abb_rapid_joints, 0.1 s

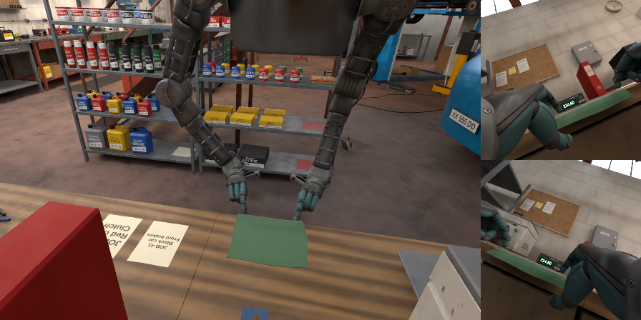R joints -9 27 -81 71 -111 -81 148, 211 -82 -6, 78 28 -56, 58 0 81, 32, tips 15 15 124, 15 79 125, 6 44 75, -10 40 66. L joints -41 -3 -11 72 -8 59 5, 213 83 -4, 77 -29 -56, -59 0 -81, 32, tips 15 -15 124, 15 -79 125, 6 -44 75, -10 -40 66. Torso joints 619. Base. Camera 900 12 539, -87 -14 -47, -17 98 3
T_ROB_R: MoveAbsJ [-9.0,27.2,-81.3,71.0,-110.5,-81.2,147.7], vmax, fine, tool0;
T_ROB_R: g_MoveTo 31.6;
T_ROB_R: Set_thumb [15.0,14.6,124.3];
T_ROB_R: Set_index [15.0,78.8,125.4];
T_ROB_R: Set_middle [5.9,43.7,74.7];
T_ROB_R: Set_ring [-10.0,40.3,66.5];
T_ROB_L: MoveAbsJ [-40.9,-2.8,-11.4,72.3,-8.2,59.0,4.7], vmax, fine, tool0;
T_ROB_L: g_MoveTo 31.7;
T_ROB_L: Set_thumb [15.1,-14.7,124.0];
T_ROB_L: Set_index [15.3,-78.9,125.2];
T_ROB_L: Set_middle [6.1,-43.8,74.6];
T_ROB_L: Set_ring [-10.0,-40.2,66.4];
Set_torso [619.2];
Set_base [0.0,0.0,0.0];

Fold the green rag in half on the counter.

T_ROB_R: MoveAbsJ [-7.1,27.1,-80.5,70.7,-109.6,-79.2,148.4], vmax, fine, tool0;
T_ROB_R: g_MoveTo 34.9;
T_ROB_R: Set_thumb [15.1,12.5,124.3];
T_ROB_R: Set_index [15.0,81.3,125.4];
T_ROB_R: Set_middle [5.9,43.7,75.0];
T_ROB_R: Set_ring [-10.0,40.3,66.6];
T_ROB_L: MoveAbsJ [-37.8,-0.5,-14.8,72.0,-3.0,56.7,2.1], vmax, fine, tool0;
T_ROB_L: g_MoveTo 34.3;
T_ROB_L: Set_thumb [15.1,-13.0,124.0];
T_ROB_L: Set_index [15.4,-80.9,125.2];
T_ROB_L: Set_middle [6.1,-43.8,74.7];
T_ROB_L: Set_ring [-10.0,-40.2,66.6];
Set_base [0.0,0.2,0.0];
